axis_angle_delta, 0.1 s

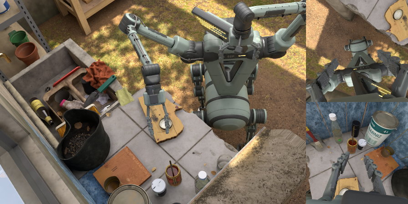R 584 -338 212, 72 9 -69, 10 -99 -2, 50. L 333 -11 325, 0 0 -100, 0 -100 0, 116. Camera 1181 -175 1303, -55 -15 -82, -5 99 -14

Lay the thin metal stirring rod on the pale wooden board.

right position: 3.9 1.8 -1.7; rotation: 0.06 -0.99 0.11 9.2
left position: 0.0 0.0 0.0; rotation: -0.48 0.87 0.11 0.1
